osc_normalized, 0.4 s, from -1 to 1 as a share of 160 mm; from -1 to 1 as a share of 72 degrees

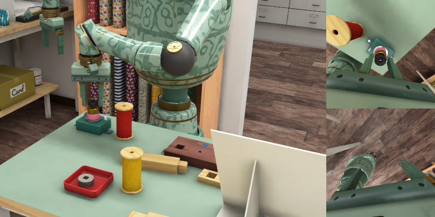R 295 -383 939, 0 0 -100, 0 -100 0, 110. L 396 72 892, -1 0 -100, 78 -63 -1, 40. Base. Camera 1044 1181 1432, -59 -70 -40, -77 63 3

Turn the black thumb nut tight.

[0.000, 0.000, 0.000, 0.000, 0.000, 0.000, -1.00, -0.004, 0.000, 0.002, 0.000, -0.006, 0.003, 1.00, 0.000, 0.000, 0.000]
